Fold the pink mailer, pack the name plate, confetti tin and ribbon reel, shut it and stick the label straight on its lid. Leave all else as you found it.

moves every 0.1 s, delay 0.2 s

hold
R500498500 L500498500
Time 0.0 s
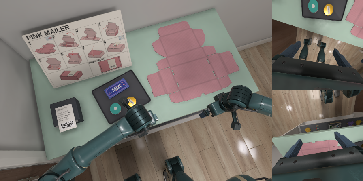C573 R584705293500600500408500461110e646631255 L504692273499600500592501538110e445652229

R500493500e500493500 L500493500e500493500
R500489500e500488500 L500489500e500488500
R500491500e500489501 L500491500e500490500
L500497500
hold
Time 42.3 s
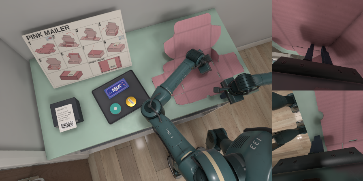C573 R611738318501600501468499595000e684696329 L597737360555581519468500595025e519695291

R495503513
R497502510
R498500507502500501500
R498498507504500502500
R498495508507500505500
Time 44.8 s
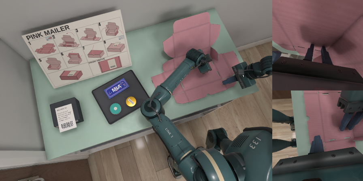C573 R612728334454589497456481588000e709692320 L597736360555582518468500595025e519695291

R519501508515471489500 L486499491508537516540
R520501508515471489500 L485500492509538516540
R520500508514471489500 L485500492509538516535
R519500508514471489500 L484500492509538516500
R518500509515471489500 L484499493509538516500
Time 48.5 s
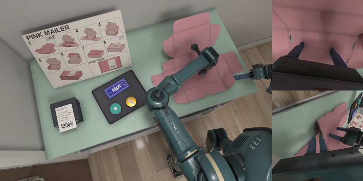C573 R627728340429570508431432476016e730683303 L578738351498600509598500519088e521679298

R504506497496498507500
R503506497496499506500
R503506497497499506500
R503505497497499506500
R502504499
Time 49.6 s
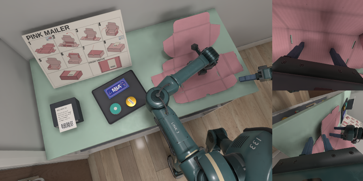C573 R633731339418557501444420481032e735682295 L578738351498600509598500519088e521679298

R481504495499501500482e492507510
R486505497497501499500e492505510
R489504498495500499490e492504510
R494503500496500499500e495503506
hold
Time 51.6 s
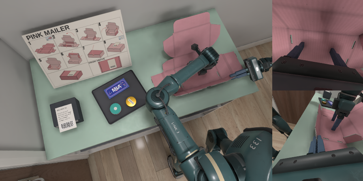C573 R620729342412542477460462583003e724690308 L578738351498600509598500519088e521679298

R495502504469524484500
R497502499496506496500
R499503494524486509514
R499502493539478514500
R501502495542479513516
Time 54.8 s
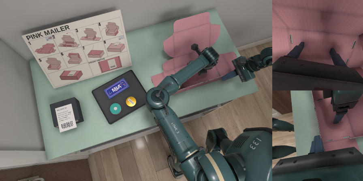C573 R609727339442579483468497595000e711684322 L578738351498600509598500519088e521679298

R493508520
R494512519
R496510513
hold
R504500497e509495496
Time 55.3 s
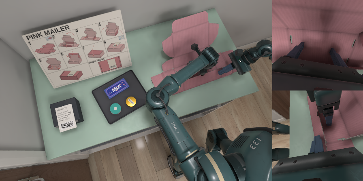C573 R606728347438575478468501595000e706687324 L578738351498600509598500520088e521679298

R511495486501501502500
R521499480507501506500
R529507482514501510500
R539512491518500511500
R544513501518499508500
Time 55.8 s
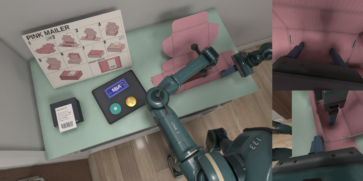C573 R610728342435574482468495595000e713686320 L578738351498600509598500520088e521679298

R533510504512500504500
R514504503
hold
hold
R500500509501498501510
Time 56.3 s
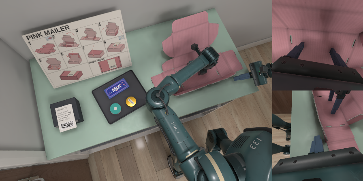C573 R627732341426567499470469590000e730683303 L578738351498600509598500520088e521679298

R499499516501496501524
R496499515500497500500
R491498510499499499525
R487498506498500499500
R484498504498500499512
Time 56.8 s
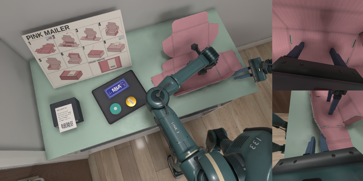C573 R626732345426567497467468589021e728685306 L578738351498600509598500520088e521679298

R481499501
R481500498499500500500
R482501495498500500500
R484501495498500499492
R487502495498500499500
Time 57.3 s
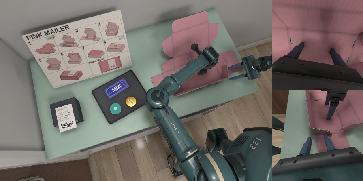C573 R618730346427568495467470590042e722687311 L578738351498600509598500520088e521679298

R489501495498500499483
R489501496496500499500e492499508
R488500498494500499485
R492501500492500498500
R497501500492500497500
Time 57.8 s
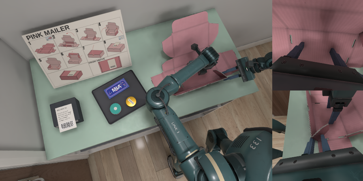C573 R611731343428569492466475591023e718688315 L578738351498600509598500520088e521679298

R499501501494500498500
R500500502498500499515
R503500504501500500500
R507500507504500501521 L499506498
R518501510506500503500 L494484496
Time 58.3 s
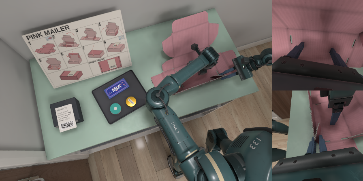C573 R609731343430570485466486593014e714688318 L578738351498600509598500520088e521679298

R526497511507500503528 L486458493499497499460
R522477507505500502500 L480446492496488494460
R510458505502500499500 L476457492492479489460
R493459508500501489500 L474476495488471484460
R478472510500502479500 L476491497486466482460
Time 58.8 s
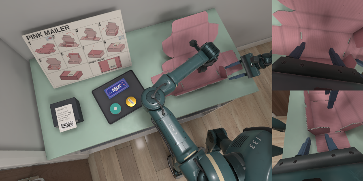C573 R618727347428569491467476591053e721685313 L573725349500600506596498527076e516673295

R468487513500503473500 L477499498485464481460
R464497513501504470500e430475544 L477501499485464481460
R463503512501504468500e421473537 L477500500485464481460
R465508511501503470500e419477526 L478500500486464481500
R475525508501502478500e439494513 L477499501486464481500
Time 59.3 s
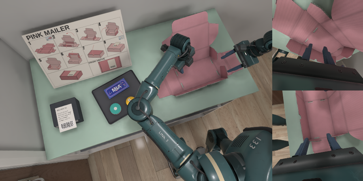C573 R607714352457590494464489592060e700674330 L560718347533594492560485579031e504676286

R486542504501502487500e462508505 L476499502485464481500
R495551501500501495500 L477499503485465482500
R499548500500500499500 L476499503486465482500
R500535499 L474498504486464482500
R500521499 L474499504486464481500
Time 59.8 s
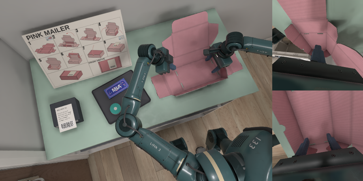C573 R596729356491599496466500594060e672673336 L548718348566575503494502600000e494683273

R500513500 L473503506486465481500
R500515500 L471511509486466482500
L475529516490475487500
L484545523494485492500
L512544527497493496500
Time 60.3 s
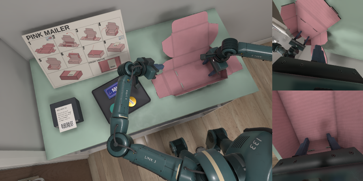C573 R596737356491600497466500594060e671677336 L534719350576555535441537572000e487687256

L535531526
L531515517
L512506507
hold
hold
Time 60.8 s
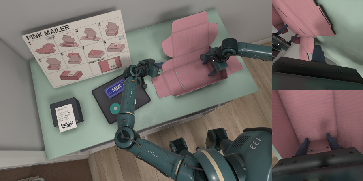C573 R596737356491600497466500594060e671677336 L540735361575551542435546560000e494696264

L502497495499500500510
L503493488499500500527
L505494488500501501500
L506496493502501501528
L509497497502502500500
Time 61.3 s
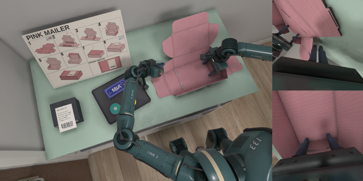C573 R596737356491600497466500594060e671677336 L541733358575551543434546560012e492695261

L513497499502503498515
L517497502502504498500
L519499505501505498497
L518500507502506497500
L516502507503507496492
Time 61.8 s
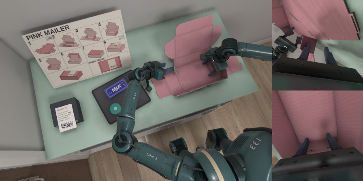C573 R596737356491600497466500594060e671677336 L546731356577549541437544564045e491696260

L514503508503508497500
L513503508504509498487
L514501506510509500500
L515500502516509502483
R500515499 L511501500520508504500
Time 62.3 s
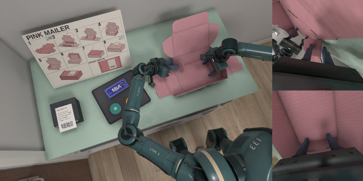C573 R596737356491600497466500594060e671677336 L554731359584543533449542575027e497699267

L508501499520507505500
L506501499513504504500
L503501500504501501516
L498501498498498500500
L491501495495494499523
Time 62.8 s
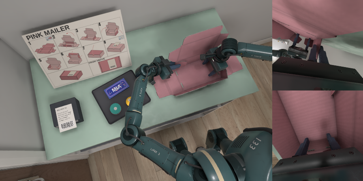C573 R596737356491600497466500594060e671677336 L558731359586538535457514589010e499703266

L479501491493490499500
L467500487492488500500
L457496477495492500500e477483466
L454493465499498502463
L467496451505504510500
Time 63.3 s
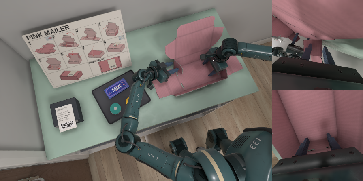C573 R596737356491600497466499594060e671677336 L551731355581541542447522582037e493701258

L485500441511508519500
L497503437514511524500
L504506437515512527500
L513509443515511526500
L523510455513510523500
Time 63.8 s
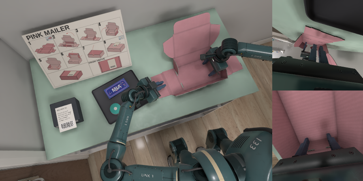C573 R596737356491600497466500594060e671677336 L537729327572554543450498586004e482686231

L539509486508507513500
L548508515502503504510
L533504525
L510499520
L498498511
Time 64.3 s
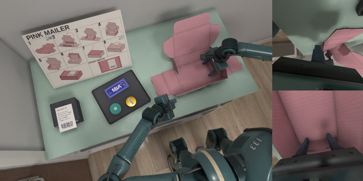C573 R596737356491600497466500594060e671677336 L553733312559567546467468589000e481681225

L498499505
hold
hold
hold
hold
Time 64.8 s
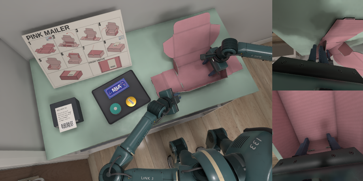C573 R596737356491600497466500594060e671677336 L555732317559567545467468589010e482686230

L501500506499500499514
L503498511498500499527
L507498514498500499500
L510499514498500499518
L514499513
L516500512
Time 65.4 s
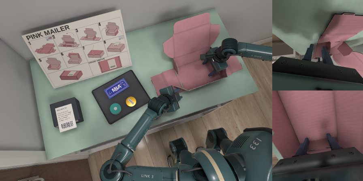C573 R595737356491600497466500594060e671677336 L557731320559567544467470590033e483688234

L517501509499500500500e505507518
L515502506498500499492
L514502504498501499500
L512502503497501499485
L511501505496500499500
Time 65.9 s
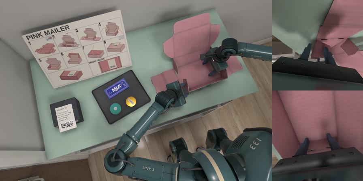C573 R595737356491600497466499594060e671677336 L564731325559568543467472590041e485693243

L510501506495500498490
L506501505493500497490
L502501503492500497493
L500501502495500498500
L499501502498500499518
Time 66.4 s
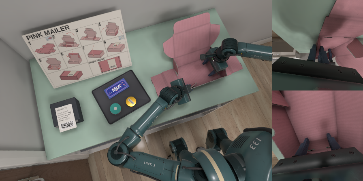C573 R595737356491600497466499594060e671677336 L570731327562569537466481592012e488696249

L495501502501500500500
L489501502504500502527
L479501497506500503500
L470499492507501504500
L460492490507508510500
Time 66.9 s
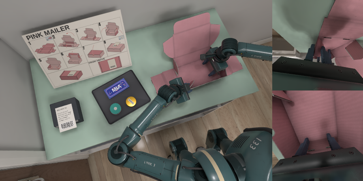C573 R595737356491600497466499594060e671677336 L568731327562570536466483593027e487695248

L454487491506517517464
L458490496506525524500
L465497501507529529500
L470502504507531531500
L472504506507531531500
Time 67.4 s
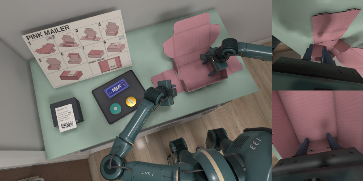C573 R595737356491600497466499594060e671677336 L548727322552579533493466594027e483686239

L473504507507531531500
L473505508508531532500
L474506509508531532500
L475509509507530531500
L478518509506526527500
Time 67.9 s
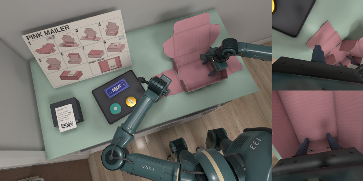C573 R595737356491600497466499594060e671677336 L533728325516595525564470571000e484684247

L483526508506522522500
L491525505503513513500
L497518502
L500509501
L500505501
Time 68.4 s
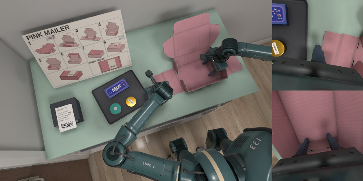C573 R595737356491600497466499594060e671677336 L523737328487593535594500534000e484686249

hold
hold
L503503502e500498503
L505502503
L507501504
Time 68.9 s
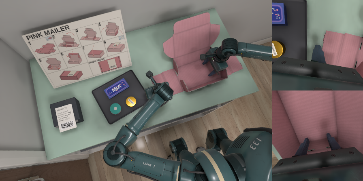C573 R595737356491600497466499594060e671677336 L523738328487593535594501534000e484686249

L507500504500500499500
L504497503501500497500
L504493503503500493500
L506491504504500488500
L507491504505500485500
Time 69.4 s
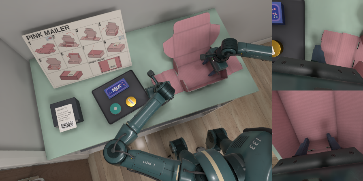C573 R595737356491600497466500594060e671677336 L525737329488593536594499535000e485686250

L508490505507500482500
L510490506508501479500
L513489506508501478500
L515489507508500479500
L517491508507500480500
